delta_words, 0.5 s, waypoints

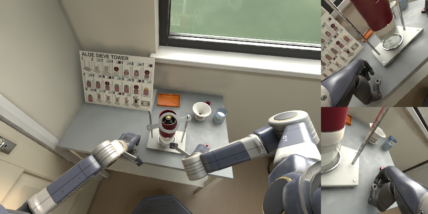R 170 686 230, -1 100 0, 64 1 77, 7, tips 18 30 106, 18 60 108, 6 43 74, -10 40 66, -22 39 60. L -123 663 266, 0 100 0, -34 0 -94, 16, tips 17 -25 106, 17 -69 108, 6 -44 74, -10 -40 66, -22 -39 60. Base. Head -5 52. Camera 683, 0 78 62, 100 0 0

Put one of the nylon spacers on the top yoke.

R up 14 tipaway 0 close 7t500505498i501496498m500500494r500500495l501500495 L right 0 close 1t500500500i500500499m501500500r500500500l500500500 B500500500
